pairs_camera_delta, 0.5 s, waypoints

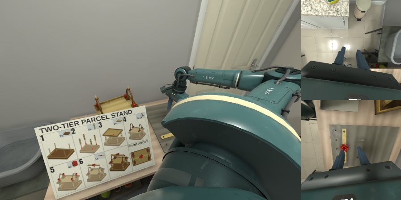R 119 55 623, -13 83 54, -57 -51 65, 38. L -608 336 -41, -27 80 54, -12 -58 81, 34. Base. Head -56 36. Camera 1413, 0 -81 -59

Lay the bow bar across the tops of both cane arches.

R: position x=+13 y=+123 z=+47 rotation rx=-3.0 ry=+11.7 rz=+9.4 | L: position x=+0 y=+0 z=+0 rotation rx=-0.1 ry=+0.0 rz=-0.1 | base forward=+0 left=+0 turn_left=+0.0 | head pan=+0.1 tilt=+0.0
